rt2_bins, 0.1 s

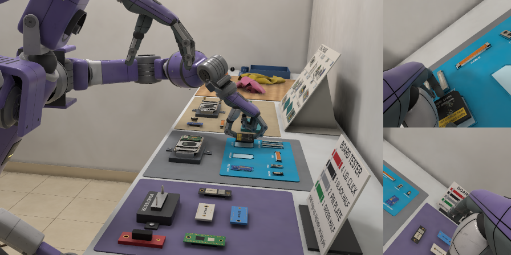R 442 -199 282, 0 0 -100, 100 0 0, 96, tips 15 -12 123, 21 106 124, 4 106 125, -13 107 122. L 651 186 21, 0 0 -100, -100 7 0, 29, tips 17 -18 107, 16 -78 108, 7 -45 63, -11 -43 56. Base. Camera 554 -1121 396, -4 97 -26, 100 6 4

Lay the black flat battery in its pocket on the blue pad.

0 128 128 128 128 128 128 0 128 128 128 128 128 128 128 128 128 128 128 128 128 128 128 128 128 128 218 128 128 128 128 128 128 128 128 128 128 128 128 128 128 128
